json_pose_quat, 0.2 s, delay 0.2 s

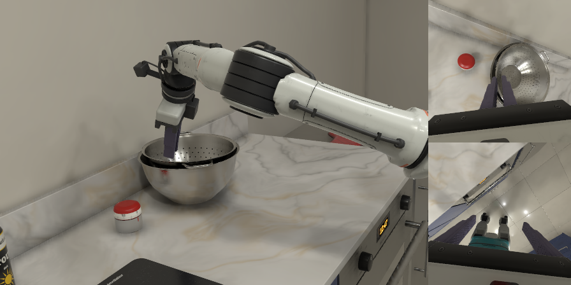R 372 -31 294, 0 0 -100, 0 -100 0, 128. L 569 613 169, 50 12 -86, 81 -44 40, 13. Camera -485 675 507, 94 -15 -30, -18 -98 -8
{"right": {"position": [0.372, -0.031, 0.294], "rotation": [0.000, -1.000, 0.000, 0.000], "gripper": 0.128}, "left": {"position": [0.569, 0.613, 0.169], "rotation": [0.086, 0.809, 0.524, 0.251], "gripper": 0.013}}

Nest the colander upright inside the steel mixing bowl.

{"right": {"position": [0.371, -0.031, 0.294]}, "left": {"position": [0.533, 0.627, 0.238], "rotation": [0.087, 0.809, 0.524, 0.252], "gripper": 0.056}}
